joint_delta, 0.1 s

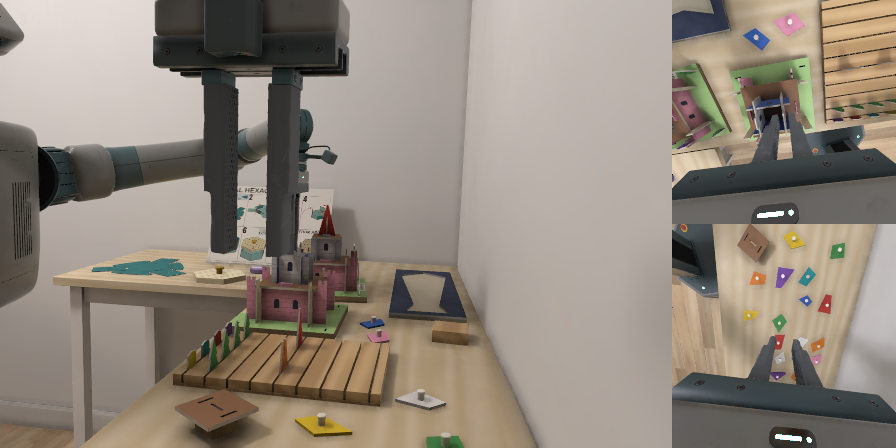R joints 139 57 -125 91 -65 98 -46, 561 -458 288, 0 0 -100, 96 -27 0, 30. L joints 101 47 -86 107 101 -99 -132, 570 255 169, 0 0 -100, -23 -97 0, 18. Torso joints 590. Base. Camera 600 -832 340, 6 99 -11, 100 -6 3

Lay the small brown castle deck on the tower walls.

L522484512490522479521500 B500500500
